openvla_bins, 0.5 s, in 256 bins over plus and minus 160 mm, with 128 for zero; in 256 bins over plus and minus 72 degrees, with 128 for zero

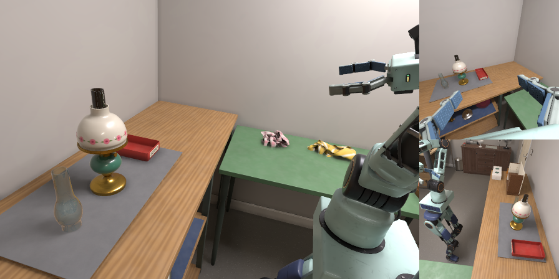R 339 -163 648, -79 -2 61, 53 -53 67, 138. Base. Camera 604, 10 -89 -45

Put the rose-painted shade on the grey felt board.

128 128 128 128 128 128 255 182 136 128
